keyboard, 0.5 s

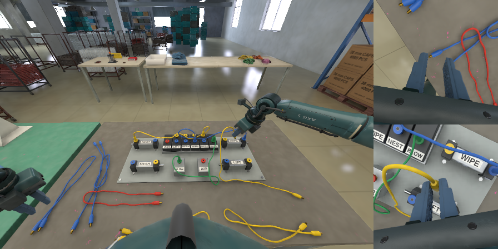R 237 412 437, -22 94 27, 78 0 63, 11. L -456 433 141, 0 100 0, 62 0 79, 24. Base. Head -2 39. Camera 585, 0 63 78, 100 0 0

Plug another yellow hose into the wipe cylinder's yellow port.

R> a30 f36 w33 i14 e3 j11 x11
